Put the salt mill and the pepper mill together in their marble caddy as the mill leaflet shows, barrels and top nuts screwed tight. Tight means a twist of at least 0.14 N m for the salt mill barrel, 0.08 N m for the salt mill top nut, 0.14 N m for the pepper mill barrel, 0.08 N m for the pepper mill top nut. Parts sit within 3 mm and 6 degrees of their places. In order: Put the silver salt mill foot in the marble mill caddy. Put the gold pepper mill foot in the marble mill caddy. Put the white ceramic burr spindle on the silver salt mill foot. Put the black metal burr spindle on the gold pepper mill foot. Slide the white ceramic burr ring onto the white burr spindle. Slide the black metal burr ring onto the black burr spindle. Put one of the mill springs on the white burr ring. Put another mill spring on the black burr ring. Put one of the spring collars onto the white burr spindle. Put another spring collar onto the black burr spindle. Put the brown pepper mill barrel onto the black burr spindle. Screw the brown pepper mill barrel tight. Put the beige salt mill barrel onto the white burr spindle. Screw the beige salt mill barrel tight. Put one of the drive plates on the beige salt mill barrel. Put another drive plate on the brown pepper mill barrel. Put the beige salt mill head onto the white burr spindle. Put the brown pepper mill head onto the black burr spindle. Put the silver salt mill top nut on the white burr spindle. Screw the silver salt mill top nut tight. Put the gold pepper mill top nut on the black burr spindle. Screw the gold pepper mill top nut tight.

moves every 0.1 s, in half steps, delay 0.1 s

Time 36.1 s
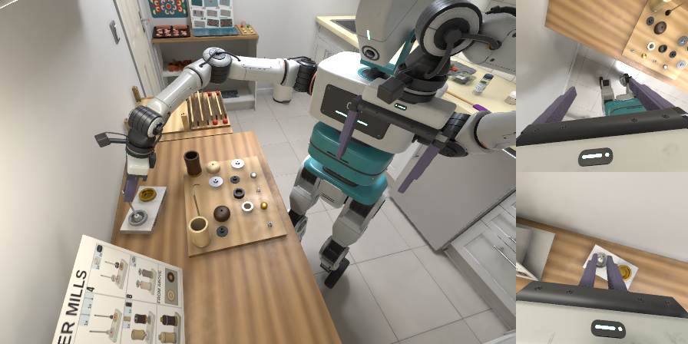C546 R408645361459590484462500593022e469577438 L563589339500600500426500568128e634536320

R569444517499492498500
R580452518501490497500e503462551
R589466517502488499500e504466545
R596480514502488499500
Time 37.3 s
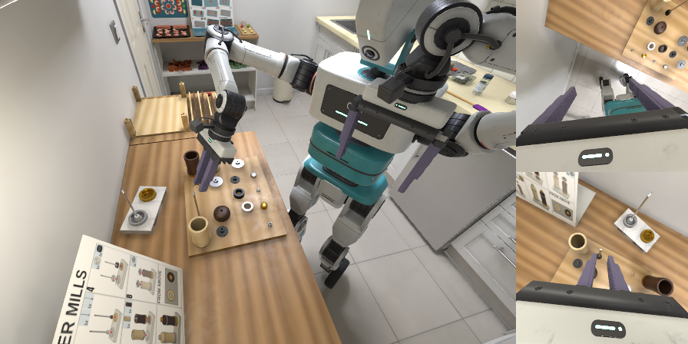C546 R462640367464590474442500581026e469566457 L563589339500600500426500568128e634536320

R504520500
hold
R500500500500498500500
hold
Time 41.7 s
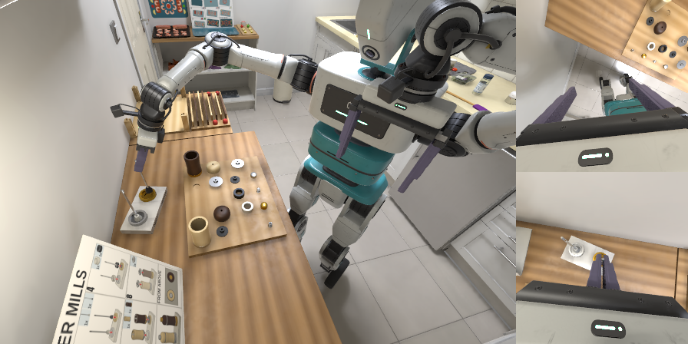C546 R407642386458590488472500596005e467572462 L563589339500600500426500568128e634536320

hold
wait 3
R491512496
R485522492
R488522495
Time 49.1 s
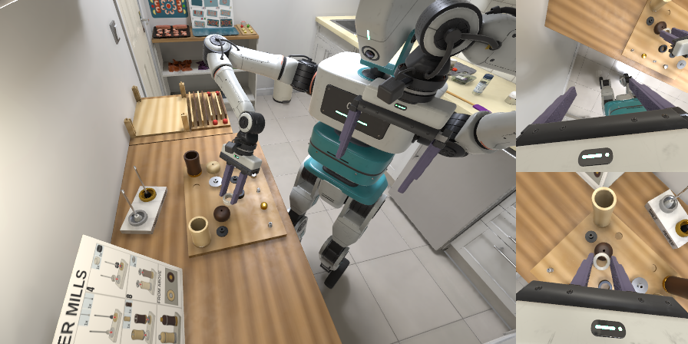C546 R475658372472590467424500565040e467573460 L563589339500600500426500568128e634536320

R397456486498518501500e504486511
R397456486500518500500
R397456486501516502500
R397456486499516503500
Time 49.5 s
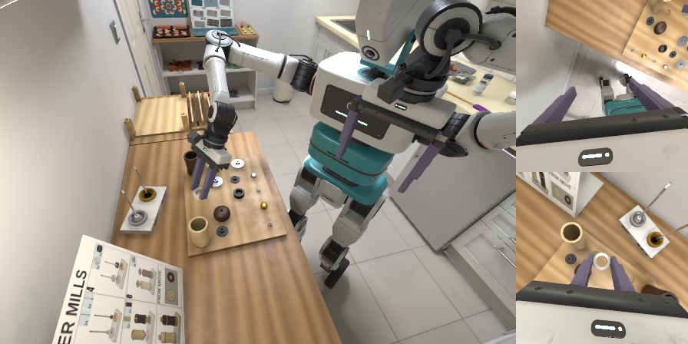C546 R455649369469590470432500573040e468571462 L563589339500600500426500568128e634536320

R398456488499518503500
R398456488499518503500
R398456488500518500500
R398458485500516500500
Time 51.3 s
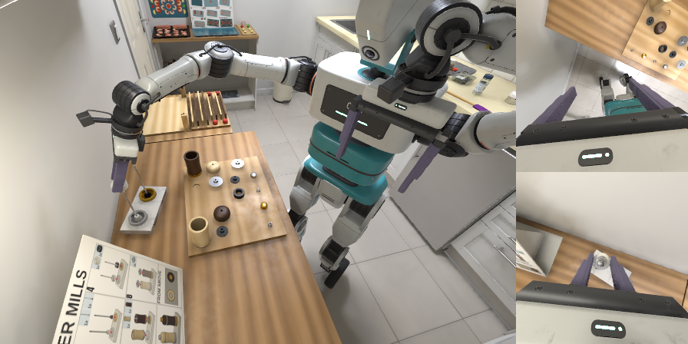C546 R404632360461590480456500590040e470572437 L563589339500600500426500568128e634536320

R500594500
R501612497
R500608500
R500584500
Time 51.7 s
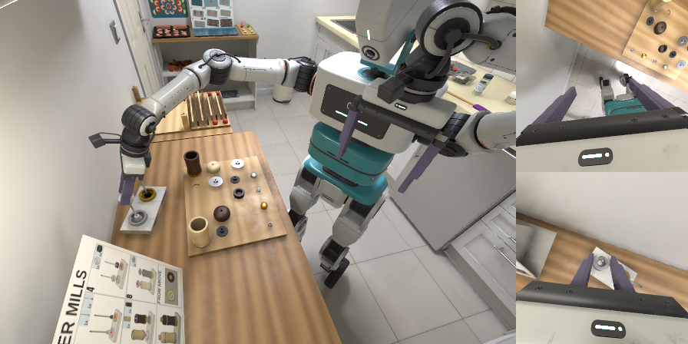C546 R404650360461590481456500590040e469579437 L563589339500600500426500568128e634536320

R500560500
R502544499
R500536500
R500526500
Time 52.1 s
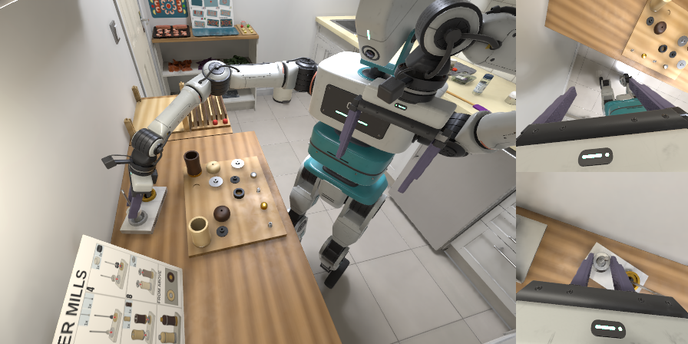C546 R404665360461590481456500590040e469586435 L563589339500600500426500568128e634536320

R500514500
R501506502
hold
R500500500
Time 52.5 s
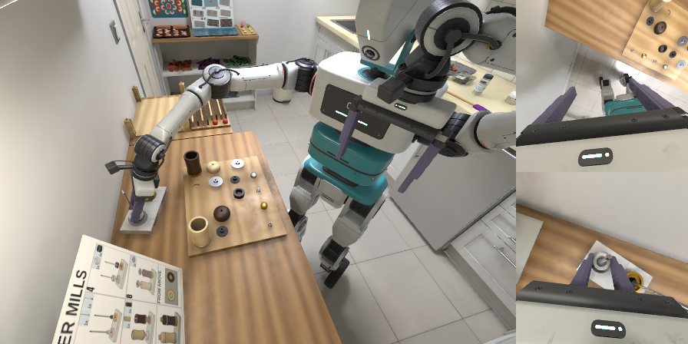C546 R404669360461590480456500590040e469588435 L563589339500600500426500568128e634536320

hold
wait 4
R500502500
hold
R500506500
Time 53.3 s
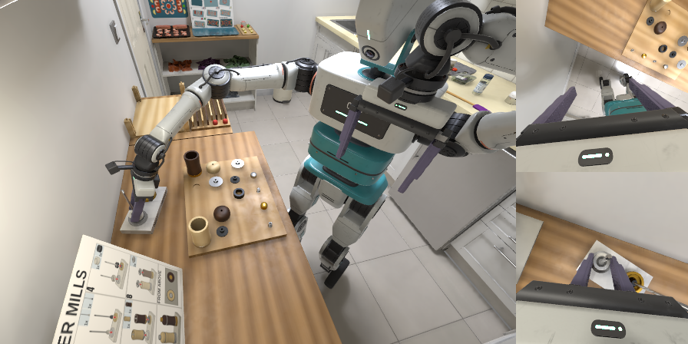C546 R404669360461590481456500590040e469588434 L563589339500600500426500568128e634536320

R500510500
R500514500
R500512500
R500508500
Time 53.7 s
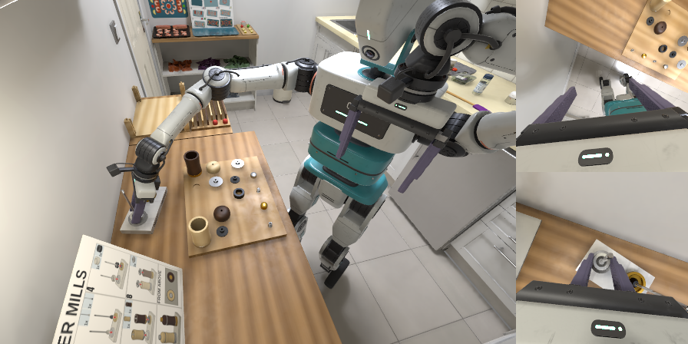C546 R404671360461590480456500590040e469589434 L563589339500600500426500568128e634536320

hold
hold
hold
R500504500500500500518
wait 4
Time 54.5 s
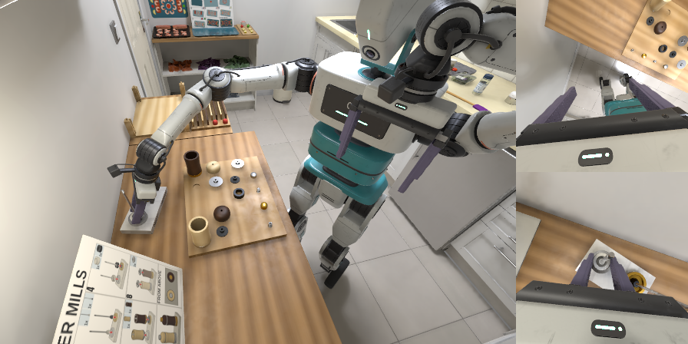C546 R404672360461590481456500590050e469590434 L563589339500600500426500568128e634536320

R500502500
R507496505
R522490511
R544486522500502500504
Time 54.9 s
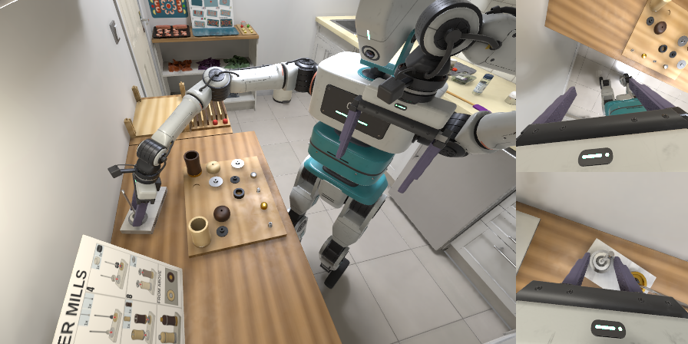C546 R405672360461590481456500590058e469589435 L563589339500600500426500568128e634536320

R566482533
R583480539500502500500e491452559
R594482540500504500500e496458555
R599486539e498470551
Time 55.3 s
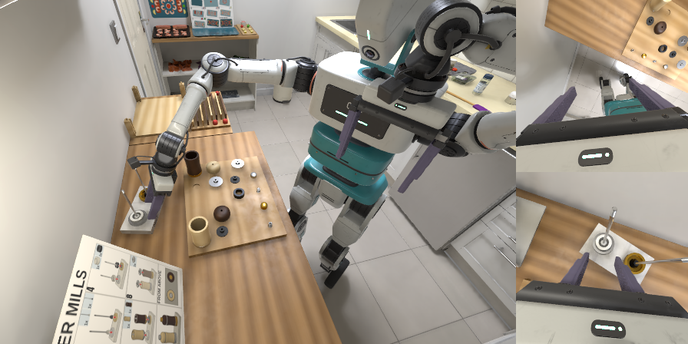C546 R418668366460590481457500590062e467581446 L563589339500600500426500568128e634536320

R601490538501502497500
R600492537501504497500
R602492536
R602494536502504499500e503484514
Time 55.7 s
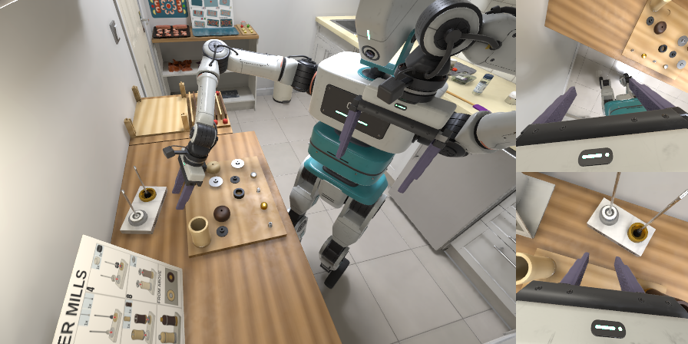C546 R440666375459589481459501591062e466576457 L563589339500600500426500568128e634536320

R602494536502504499500
R602494536502504499500
R602494536
R600494532502502499500
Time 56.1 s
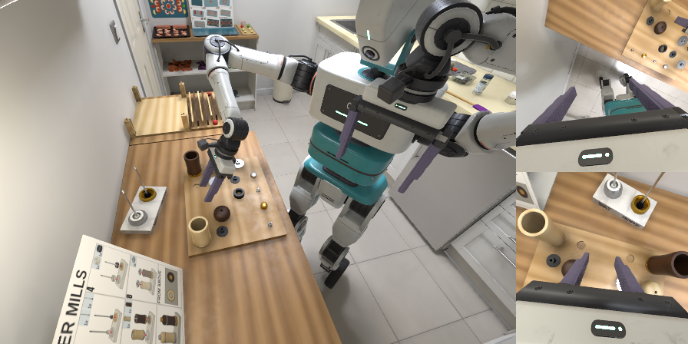C546 R462664382459589482461500592062e467574459 L563589339500600500426500568128e634536320

R594494531502504499500e502490470
R579496528e504488466
R559498520
R534500513
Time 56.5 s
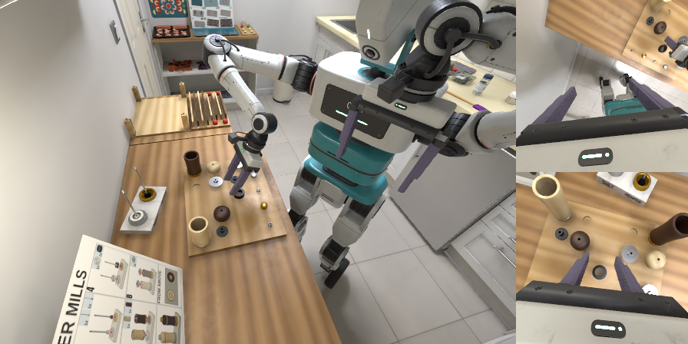C546 R482662389458589483463500593062e467572454 L563589339500600500426500568128e634536320

R514500504
hold
hold
hold
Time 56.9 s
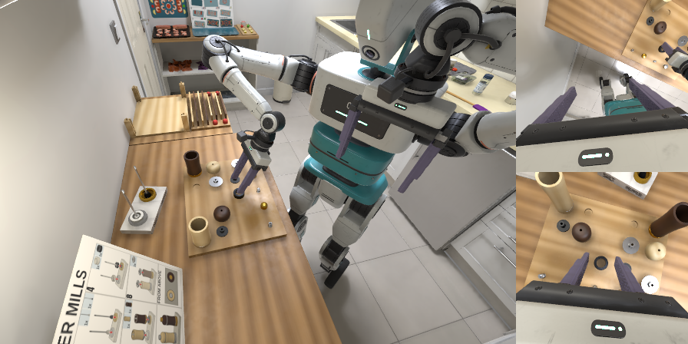C546 R487662390459590484463500593062e467572452 L563589339500600500426500568128e634536320

hold
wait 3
R501512502
R502524504
R502538504
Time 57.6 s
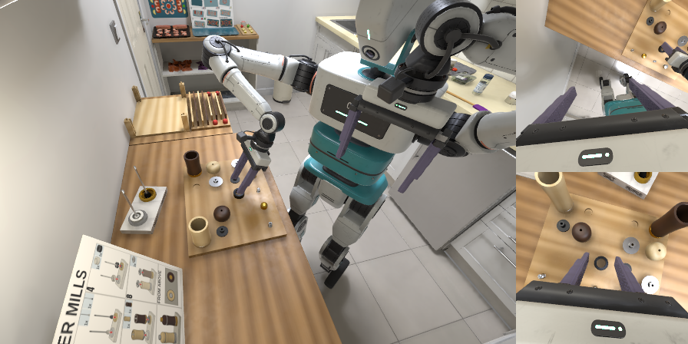C546 R487663390459590484463500593062e467573452 L563589339500600500426500568128e634536320

R501544502
R501540502e499520485
R500528500e501512486
R500514500
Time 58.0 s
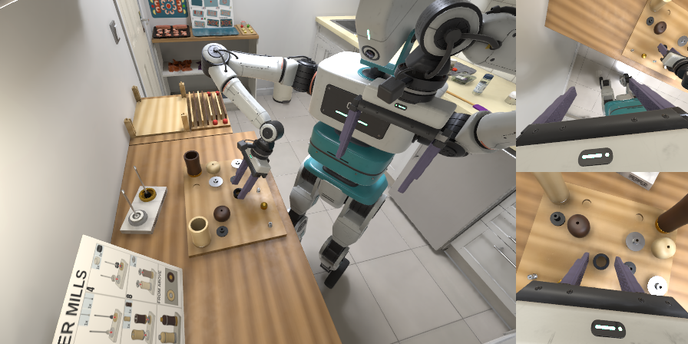C546 R487673391459590484463500593062e467578448 L563589339500600500426500568128e634536320

hold
R500500500
R502500499500500500467
hold
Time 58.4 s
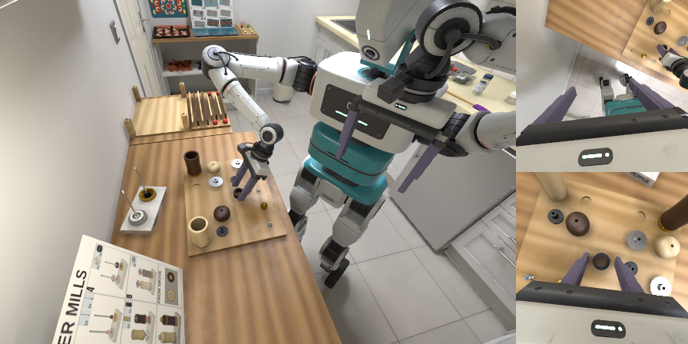C546 R487674391459590484463500593062e467579448 L563589339500600500426500568128e634536320

hold
hold
hold
hold
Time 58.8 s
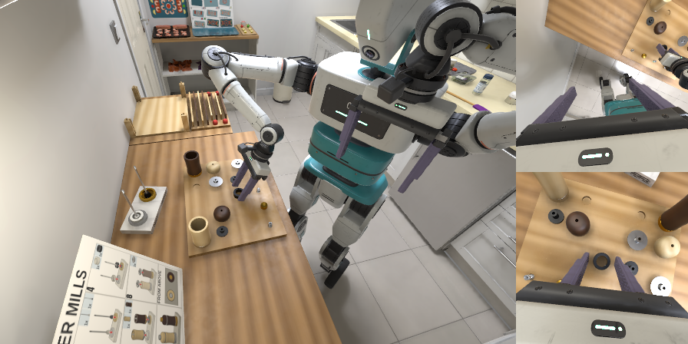C546 R487674391459590484463500593062e467579448 L563589339500600500426500568128e634536320

hold
hold
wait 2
R493486499
R481472499500502500500
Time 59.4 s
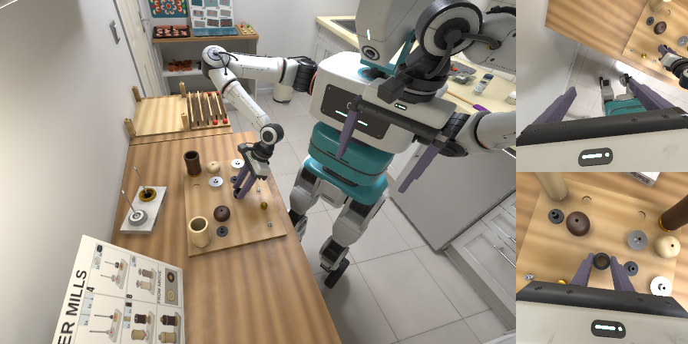C546 R487674391459590484463500593041e467579448 L563589339500600500426500568128e634536320

R457462501
R435454501500502500500
R420448500e501494577
R415444499500504500500e503500569
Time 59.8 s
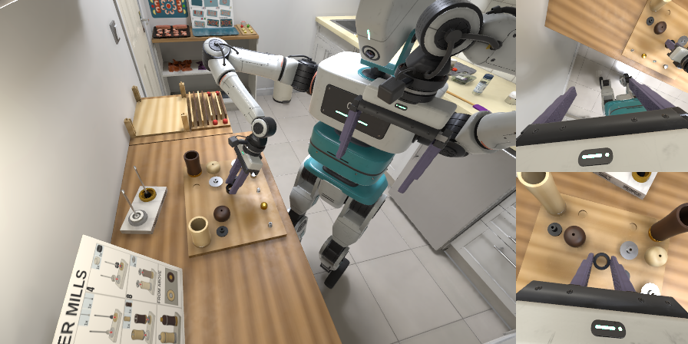C546 R478666391459590484464500593041e467575458 L563589339500600500426500568128e634536320

R411444500e507494558
R413442500
R413442500499502503500
R412444502501504502500
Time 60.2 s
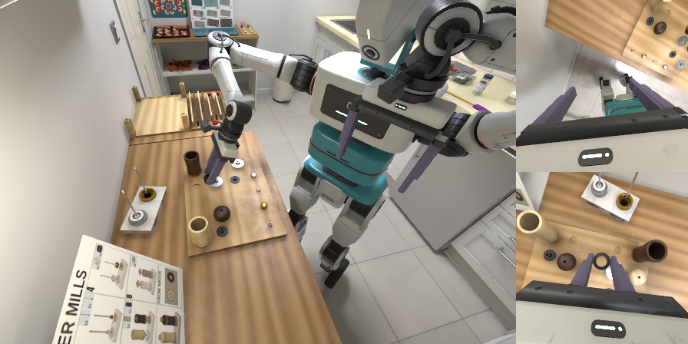C546 R460654391459590485466500594041e468574471 L563589339500600500426500568128e634536320

R413444500501504502500
R412446498
R409450497500502500500
R408454493498504501500e501486486
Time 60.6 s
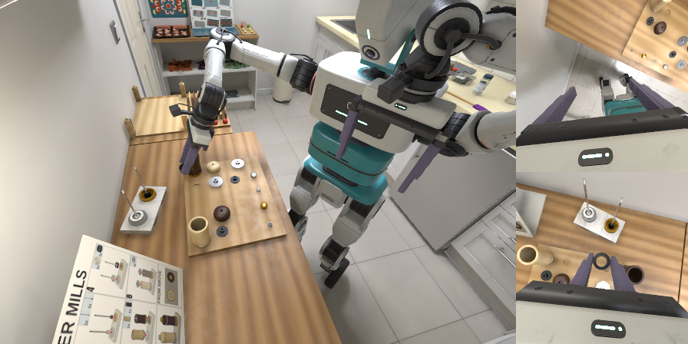C546 R440642391459590486468500595041e469572475 L563589339500600500426500568128e634536320

R405464488499504503500e499484473
R403472485
R407480480501502502500
R413488479499504503500
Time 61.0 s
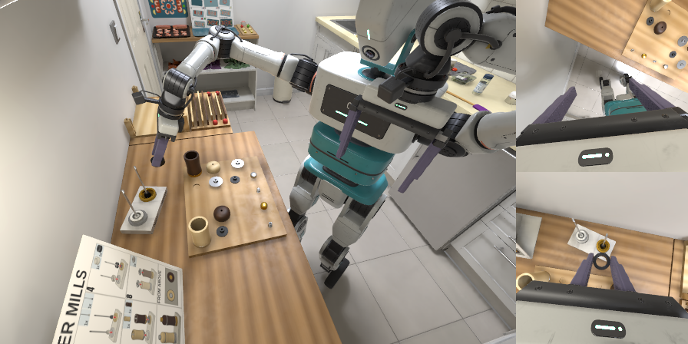C546 R420633389459590487470500595041e469570470 L563589339500600500426500568128e634536320

R433494482
R457498487
R480500493
hold
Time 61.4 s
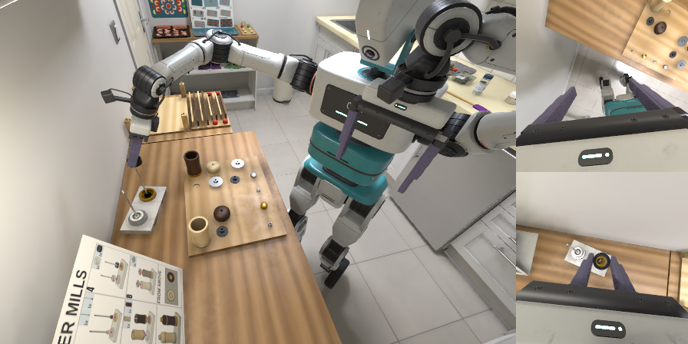C546 R404632385458590488472500596041e468570460 L563589339500600500426500568128e634536320

R500500500500500500500
hold
hold
hold
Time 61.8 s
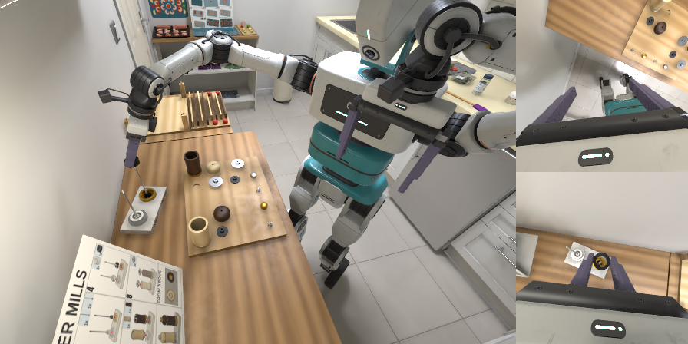C546 R404631385458590487472500596041e468570460 L563589339500600500426500568128e634536320

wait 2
R500508500
R500520500
R500556500
R500592500
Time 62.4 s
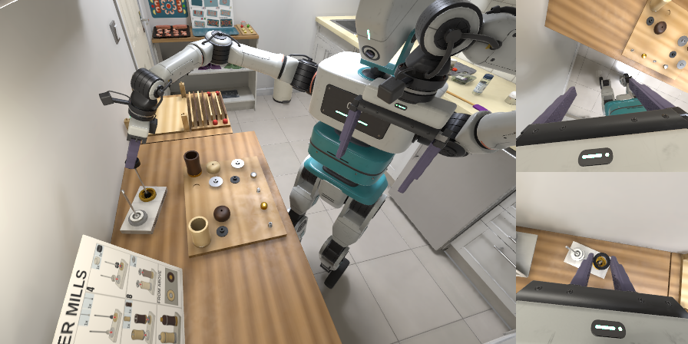C546 R404634385458590488472500596041e468571460 L563589339500600500426500568128e634536320

R500612500e493532492
R500608500
R502584499
R501560502
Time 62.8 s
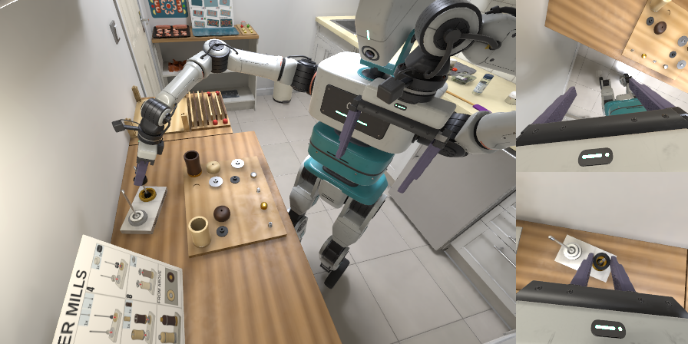C546 R404656385458590488472500596041e466578458 L563589339500600500426500568128e634536320

R500542500
R500536500
R500526500
R500516500
